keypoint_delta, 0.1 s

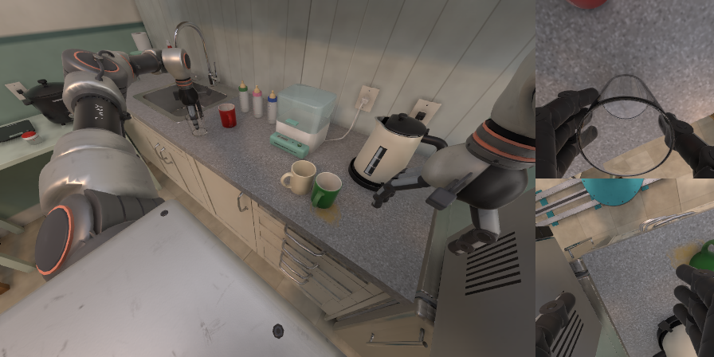R 265 279 162, 0 100 0, -58 0 81, 103, tips 0 -62 145, 23 60 147, 0 59 146, -23 60 147. L -326 420 747, 0 100 0, 27 0 -96, 69, tips 0 45 145, 23 -35 146, 0 -42 147, -23 -37 147. Base. Camera 497, 0 74 68, 100 0 0

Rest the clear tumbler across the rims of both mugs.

R500500499503500496498499504t500500500i500500500m500500500r500500500 L519471485498499515504500486t500482498i500507499m500514499r500510499 B500500500
